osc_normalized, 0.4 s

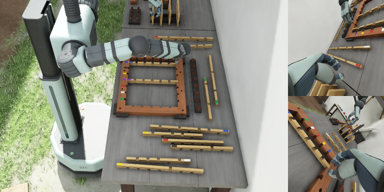R 550 81 79, 0 7 -100, -9 99 7, 17, tips 12 24 105, 20 54 106, 5 54 105, -9 34 55. L 429 405 149, -1 1 -100, -91 42 1, 17, tips 12 -25 104, 20 -54 105, 6 -54 105, -8 -34 55. Base. Camera 412 -1116 1160, -2 65 -76, 100 4 1

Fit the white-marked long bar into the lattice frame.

[-0.010, -0.008, 0.008, 0.000, 0.000, 0.000, 0.58, 0.000, 0.000, 0.000, 0.000, 0.000, 0.000, 0.000, 0.000, 0.000, 0.000, 0.000, 0.000, -0.010, -0.010, 0.010, 0.000, 0.000, 0.000, 0.58, 0.000, 0.000, 0.000, 0.000, 0.000, 0.000, 0.000, 0.000, 0.000, 0.000, 0.000, 0.000, 0.096, 0.063, 0.000]
